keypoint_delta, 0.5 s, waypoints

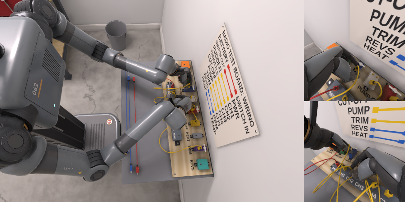R 164 787 345, -29 77 57, 94 11 32, 0, tips 19 36 123, 24 55 125, 6 44 72, -13 41 64. L 229 781 423, 40 78 -48, -47 -27 -84, 10, tips 17 -28 124, 25 -65 125, 6 -44 74, -13 -40 67. Base. Camera 850, 5 92 38, 100 -5 0

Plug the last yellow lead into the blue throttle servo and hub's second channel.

R499501500489498496508501502t498491500i501510500m500500502r500500502 L501501500502501504498499496t500500500i500500500m500500501r500500500 B500500500
